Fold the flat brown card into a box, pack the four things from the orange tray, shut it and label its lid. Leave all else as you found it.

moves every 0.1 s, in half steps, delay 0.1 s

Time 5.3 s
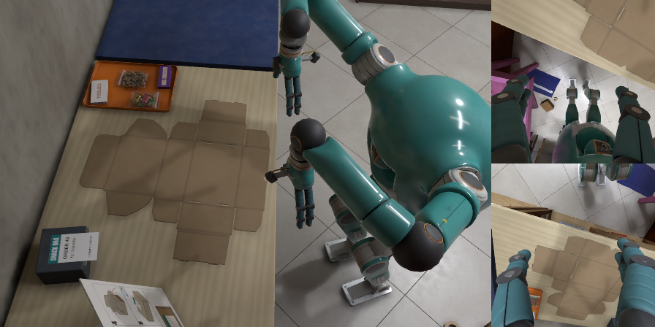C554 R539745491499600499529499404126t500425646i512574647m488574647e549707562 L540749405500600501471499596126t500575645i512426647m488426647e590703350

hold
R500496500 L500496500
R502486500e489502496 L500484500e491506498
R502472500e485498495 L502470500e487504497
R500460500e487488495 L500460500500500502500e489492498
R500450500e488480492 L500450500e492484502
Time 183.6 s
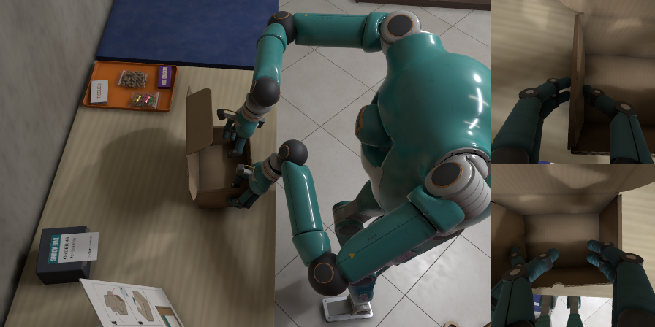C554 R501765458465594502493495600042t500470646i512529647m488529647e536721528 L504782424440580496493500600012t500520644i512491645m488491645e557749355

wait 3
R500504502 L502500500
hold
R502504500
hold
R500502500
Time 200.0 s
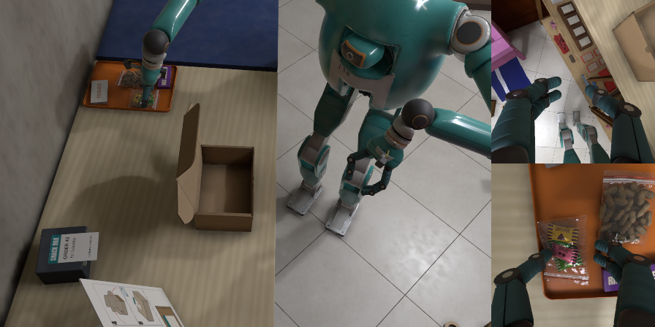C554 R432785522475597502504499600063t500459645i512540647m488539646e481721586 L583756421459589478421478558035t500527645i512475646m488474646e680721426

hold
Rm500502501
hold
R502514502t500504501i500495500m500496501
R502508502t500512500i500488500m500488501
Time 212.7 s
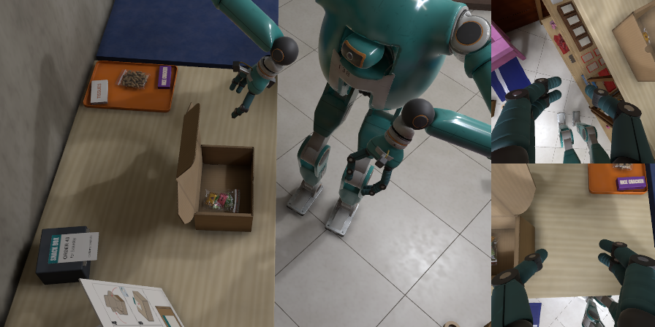C554 R499756493453588506502494600078t500452646i512547646m488547646e481683548 L583756421459589478422478558035t500527645i512475646m488474646e680721426

R394522568498502490500
R392520568498502492500
R392520568500504490500
R393520566498504490500
R393520566498502492500
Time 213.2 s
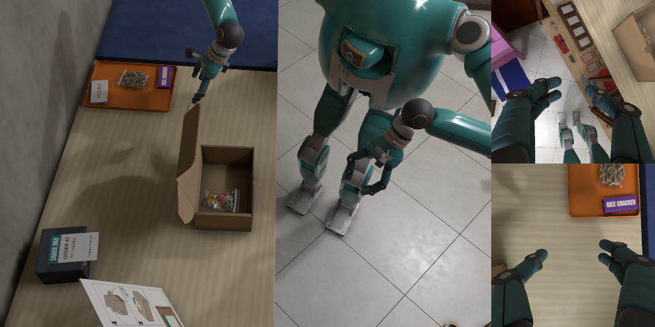C554 R470761511462592506505495600078t500452646i512547646m488547646e480684579 L583756421459589478422478558035t500527645i512475646m488474646e680721426

R393522566498502492500
R393522566498502490500
R393520566498502490500
R393520566498502492500
R393520566498502492500
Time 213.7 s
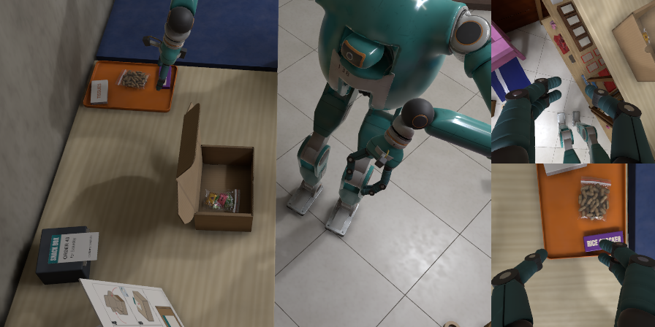C554 R441767529470595505507497600078t500452646i512547646m488547646e483684590 L583756421459589478421478558035t500527645i512475646m488474646e680721426

R394520568498502492500
R401518562498502492500e491510479
R433512541
R470502515500500500500
hold
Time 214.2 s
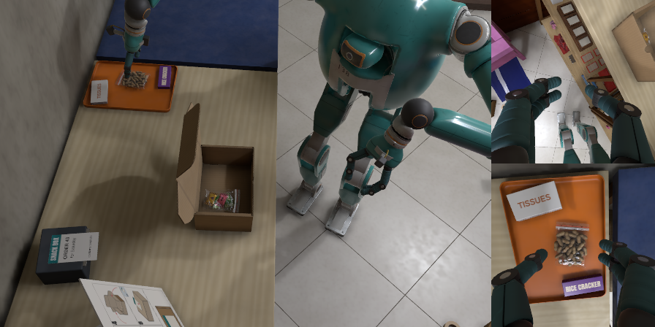C554 R418772543476597504508498600078t500452646i512547646m488547646e482687587 L583756421459589478421478558035t500527645i512475646m488474646e680721426

R500500500
hold
hold
R505526497500510500500
R509550494500518500500
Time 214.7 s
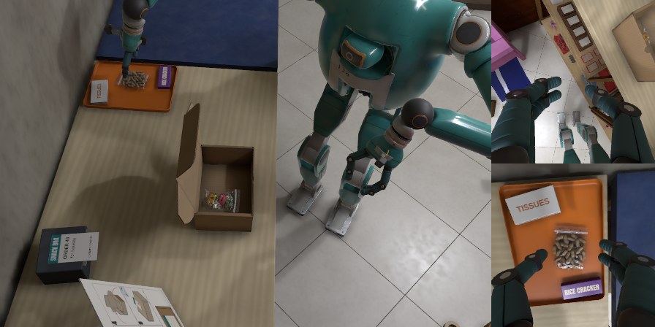C554 R418774543476597505511498599078t500452646i512547646m488547646e481687586 L583756421459589478421478558035t500527645i512475646m488474646e680721426

R507562494500516500500
R503560497
R502544500500502500500
R500526500
hold
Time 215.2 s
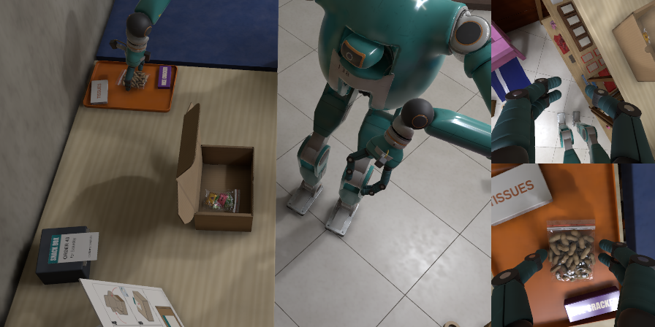C554 R419786542477597506519498598078t500452645i512547646m488547646e479692582 L583756421459589478421478558035t500527645i512475646m488474646e680721426

hold
R500506500
hold
Rt500505500i500496500m500495500
R500504500502500500500t500513500i500488500m500488500
R500500500i500488500
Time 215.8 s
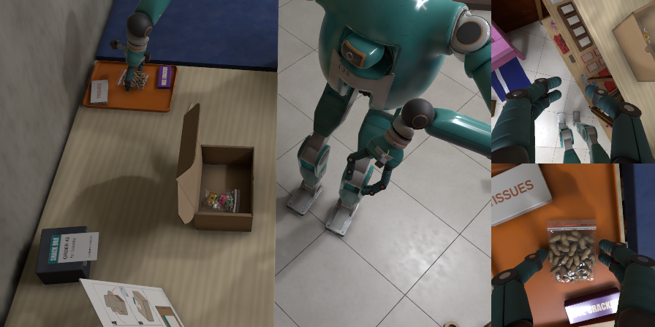C554 R419786542476597506519499598071t500455645i512543646m488544646e479692582 L583756421459589478421478558035t500527645i512475646m488474646e680721426

Rt500512500i500488500m500488500
Rt500512500i500488500m500488500
Rt500512500i500488500m500488500
Rt500512500i500488500m500488500
Rt500502500i500498500m500499500
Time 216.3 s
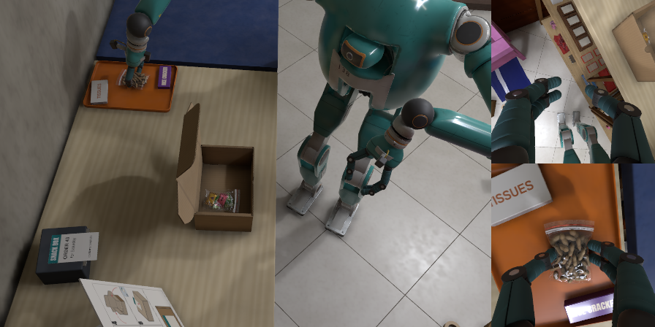C554 R419786542477597507519498598040t500470646i512527647m488529647e479692582 L583756421459589478421478558035t500527645i512475646m488474646e680721426

Rt500507498i500495499m500495499
Rt500511497i500492498m500492498
Rt500512497i500491498m500490498
hold
Rt500507498i500493498m500493499
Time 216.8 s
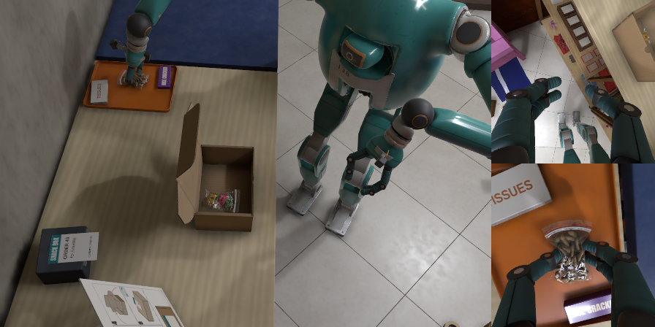C554 R419786542477597507519498598026t500479644i512521646m488523645e479692582 L583756421459589478421478558035t500527645i512475646m488474646e680721426

Rt500506498m500494499
Rt500506499i500494499m500494499
Rt500504500i500496500m500496500
R500498500t500501500i500498500m500499500
R500490500i500499500
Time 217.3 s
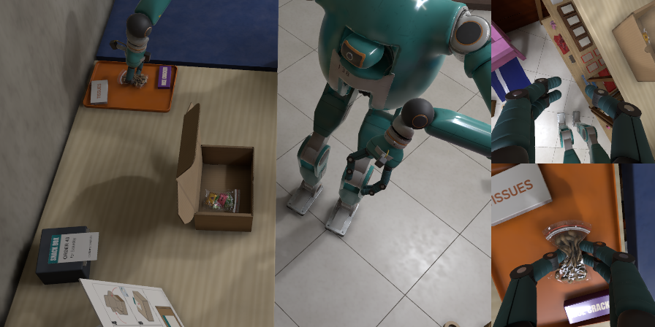C554 R419786542477597507519498598020t500481644i512517646m488519646e479692582 L583756421459589478421478558035t500527645i512475646m488474646e680721426

R500480500t500500501i500499500m500499500
R500458500t500501500
R500438500
R500416500
R498410500
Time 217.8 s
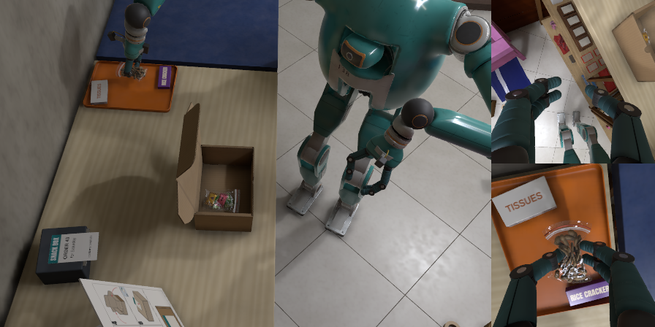C554 R419773542476597507519498598022t500480645i512518646m488520646e481687586 L583756421459589478421478558035t500527645i512475646m488474646e680721426

R500442500t500501500i500499500m500499500
R500480500
Rt500500501
Rm500499500
Rt500501500
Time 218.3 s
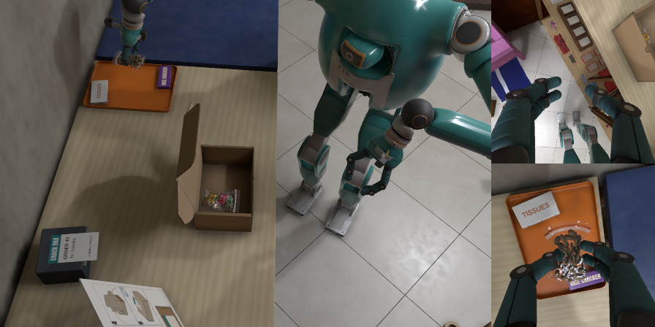C554 R419765542477597507519498598023t500479646i512518646m488520646e482685588 L583756421459589478421478558035t500527645i512475646m488474646e680721426

hold
hold
hold
hold
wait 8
R547496471501498504500
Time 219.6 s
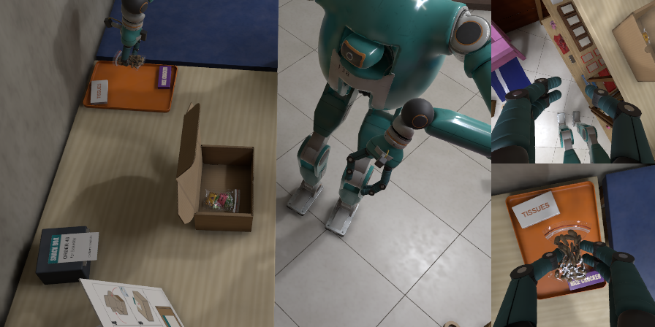C554 R419765542477597507519498598023t500479646i512518646m488520646e482685588 L583756421459589478421478558035t500527645i512475646m488474646e680721426

R594490443502496508500
R612484431502494510500
R610484431502494510500
R610486429502494508500
R610488431502494508500e492492465
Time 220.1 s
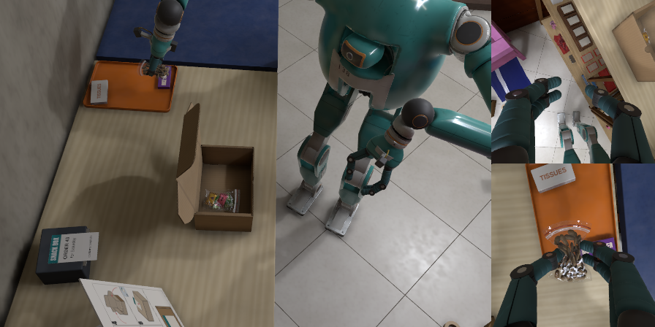C554 R446761525468594507514497599023t500479646i512518646m488520646e483683589 L583756421459589478421478558035t500527645i512475646m488474646e680721426

R610486431502494510500e488494452
R612484431502494510500e485500440
R610488433504494507500e485504421
R608486432504494507500e488504404
R610486431502494508500e494500395
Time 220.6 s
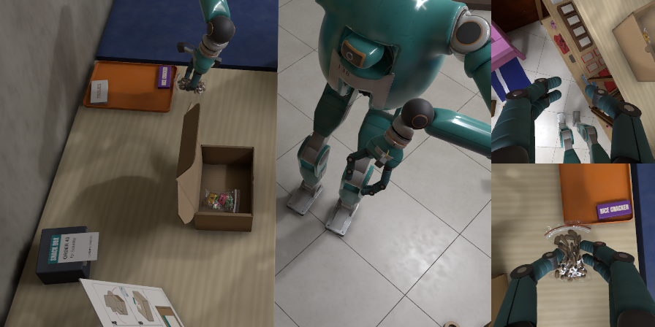C554 R476758507459591507508496600023t500479646i512518646m488520646e480683570 L583756421459589478421478558035t500527645i512475646m488474646e680721426

R612488431502494510500e501500381
R610484431502494510500e513500372
R608488430502494510500e526502365
R597486420502494508500e541498366
R581496409503496505500
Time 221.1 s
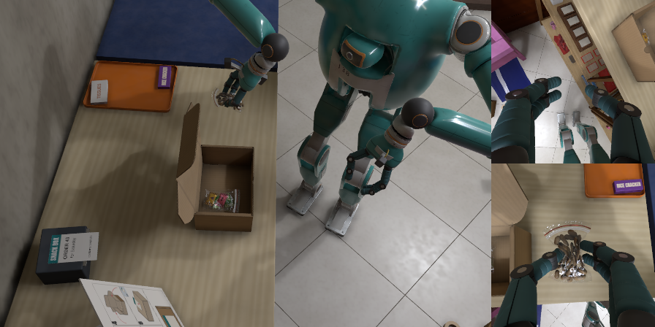C554 R505754488451587507503494600023t500479646i512518646m488520646e485683536 L583756421459589478421478558035t500527645i512475646m488474646e680721426

R546496390501496504500
R517504378
R499506373
R493508373498500500500
R476514378
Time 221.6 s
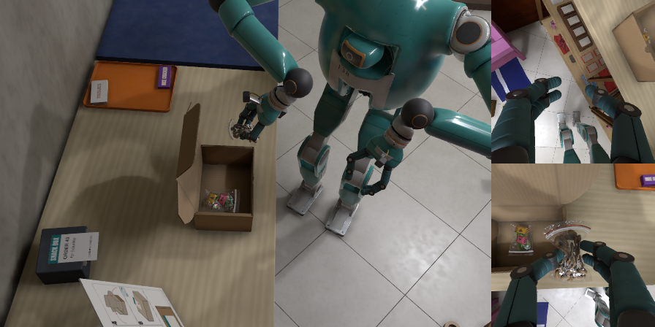C554 R511755456450586508502493600023t500479646i512518646m488520646e499688511 L583756421459589478421478558035t500527645i512475646m488474646e680721426

R456530393498498498500
R442562429497498488500
R441594464495500478500
R458616486493500469500
R479620498492500465500
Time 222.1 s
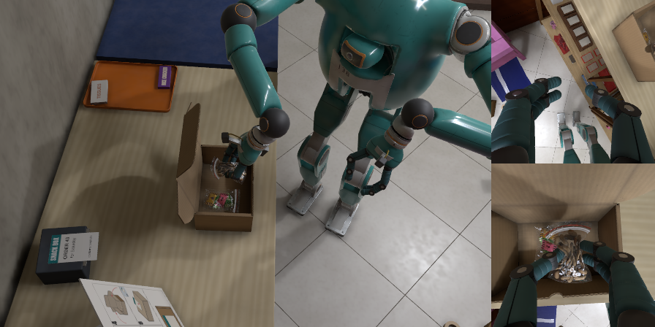C554 R500774439464593506502494600023t500479646i512518646m488520646e504702505 L583756421459589478421478558035t500527645i512475646m488474646e680721426

R490586502495500475500
R496542501497500486500
R498514500
hold
hold
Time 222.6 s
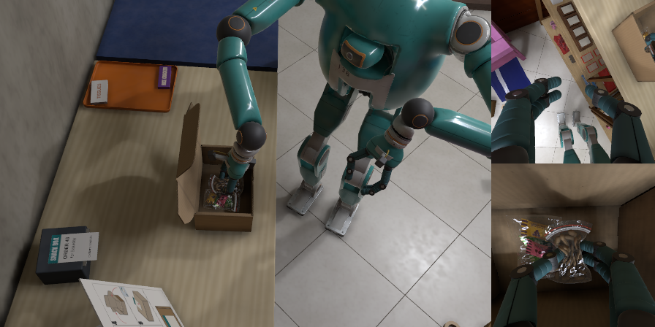C554 R499786439476597504502497600023t500479646i512518646m488520646e502710507 L583756421459589478421478558035t500527645i512475646m488474646e680721426

hold
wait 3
Rt500499500i500501500m500499500
Rt500497500i500504500m500503500
Rt500493500i500508500m500507500
Rt500492500i500509500m500508500
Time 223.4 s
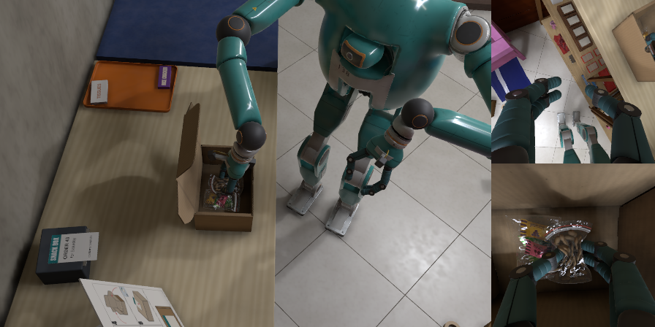C554 R499786439476597503502497600029t500477645i512522646m488523647e502709507 L583756421459589478421478558035t500527645i512475646m488474646e680721426

Rt500493500
Rt500494500
Rm500501500
hold
R506476499502500508500
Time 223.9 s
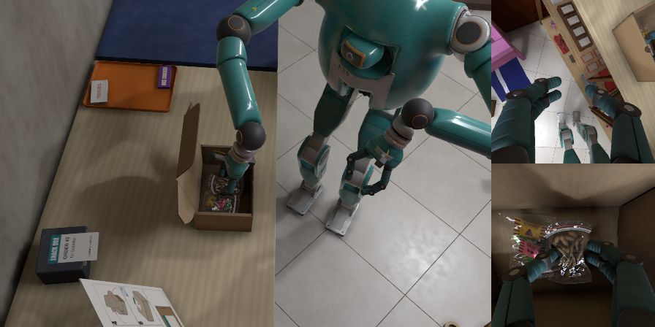C554 R499786439476597504502497600043t500469645i512528646m488529647e502709507 L583756421459589478421478558035t500527645i512475646m488474646e680721426

R516426497504498528500
R524386497504498538500t500501500e526424476
R532374497504498536500t500502500
R529400500504500526500
R515452501
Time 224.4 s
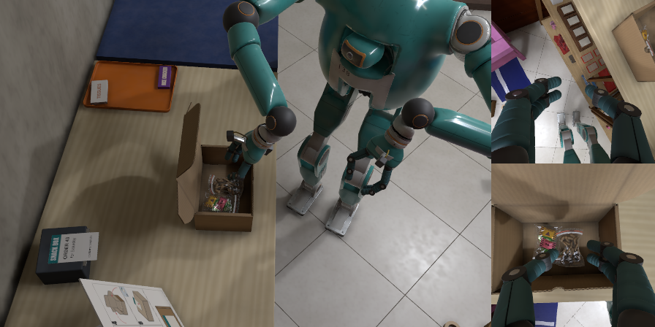C554 R505761438451587506501494600042t500470645i512529646m488529647e507693502 L583756421459589478421478558035t500527645i512475646m488474646e680721426

hold
hold
hold
hold
hold
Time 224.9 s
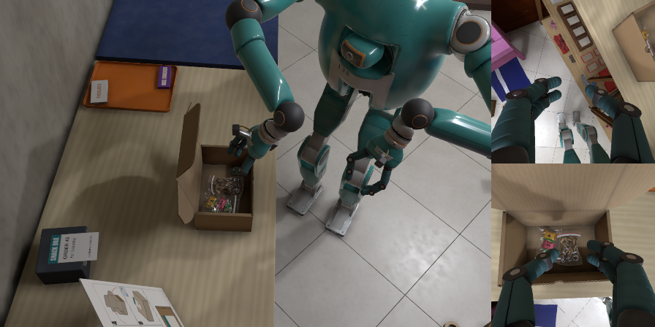C554 R505759439450587506502494600041t500470645i512529646m488529647e508693502 L583756421459589478421478558035t500527645i512475646m488474646e680721426

R500500500
hold
hold
hold
hold
hold
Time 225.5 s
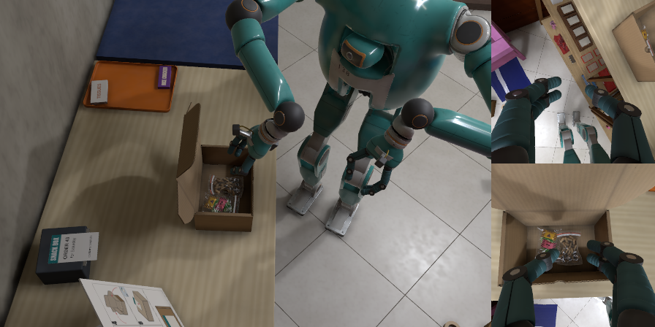C554 R505759439450587506502494600041t500470645i512529646m488529647e508693502 L583756421459589478421478558035t500527645i512475646m488474646e680721426

hold
hold
hold
hold
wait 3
R523486538t500493500i500507500m500507500
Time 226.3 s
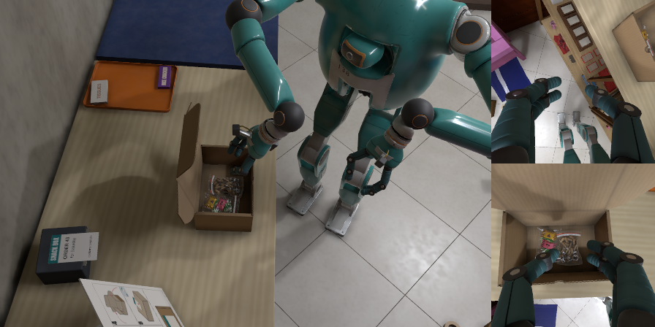C554 R505759439450587506502494600041t500470645i512529646m488529647e508693502 L583756421459589478421478558035t500527645i512475646m488474646e680721426

R541474577t500489500i500512500m500512500
R530476602i500510500m500510500
R512488612
R504494616
R503494616
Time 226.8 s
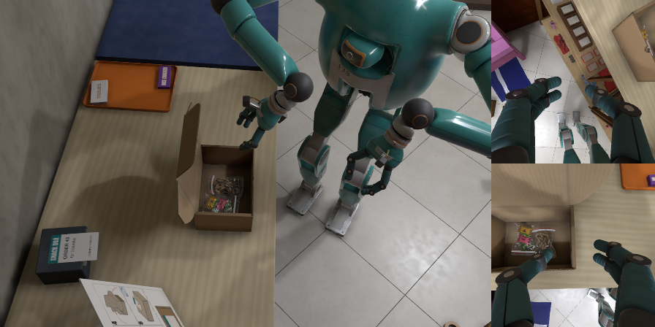C554 R511754464450586506501494600063t500460645i512539646m488539647e495686517 L583756421459589478422478558035t500527645i512475646m488474646e680721426

R503494616
R496498613502502498500e461482574
R463510602503500493500
R426520592502500489500
R408526587501500487500
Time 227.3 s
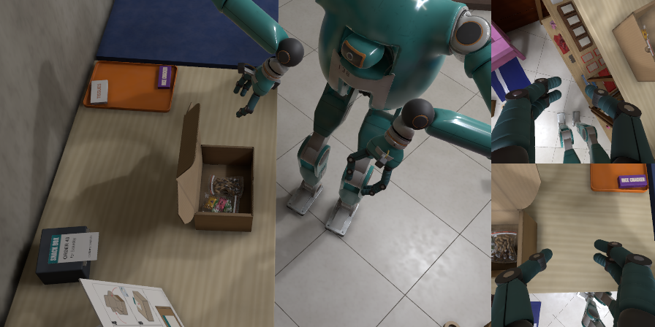C554 R504756493453588506501494600063t500459645i512539646m488539647e483684541 L583756421459589478422478558035t500527645i512475646m488474646e680721426

R408528587499498488500
R410526585499498488500
R410526585499498488500
R409526583499498488500
R410528585499498488500
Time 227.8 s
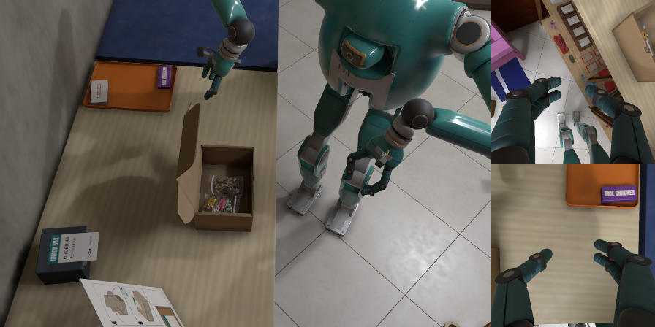C554 R479763515463593504498495600063t500459645i512539646m488539647e481684580 L583756421459589478422478558035t500527645i512475646m488474646e680721426

R410528585498500490500
R410526585498500490500
R410526585499498488500
R411530583499498488500
R421544572498498490500
